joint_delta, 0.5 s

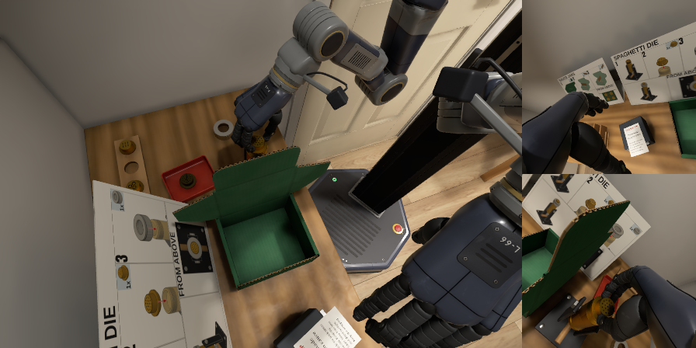R joints -7 1 28 127 3 -90 -3, 393 -301 209, 2 1 -100, 96 -28 1, 24, tips 15 27 124, 24 66 125, 6 66 125, -10 43 56, -22 41 51. L joints -63 65 43 96 -55 -98 -7, 503 4 387, 0 0 -100, -100 0 0, 96, tips 15 12 123, 21 -106 124, 4 -106 125, -13 -107 122, -28 -104 102. Torso joints 695. Base. Camera 641 -93 716, -35 -27 -90, -68 74 4

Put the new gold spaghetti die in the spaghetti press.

R510534506514497454479503t500499500i500502500m500501500r500500500l501500501 B500500500
